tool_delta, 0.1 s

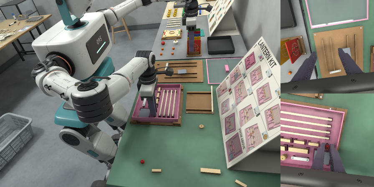R -42 609 629, 0 100 0, -21 0 -98, 15. L 197 524 1011, 0 100 0, -21 0 -98, 67. Base. Camera 647, -10 62 78, 99 16 0

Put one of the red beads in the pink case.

R500500508500500500496 L500500500 B500500500
